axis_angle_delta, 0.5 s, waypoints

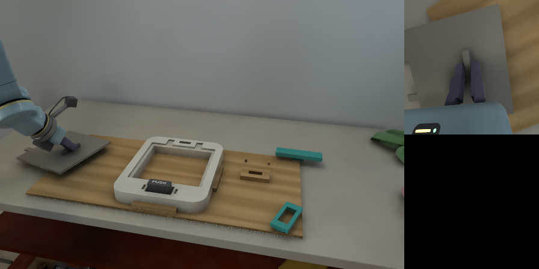R 531 83 48, 57 -26 -78, -33 -94 7, 11. Base. Camera -192 -414 507, 87 18 -46, 20 -98 1

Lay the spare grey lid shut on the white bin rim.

position: 0.0 -0.2 3.3; rotation: 0.09 0.10 -0.99 0.3; gripper: 0.0
base: 0.0 0.0 0.0
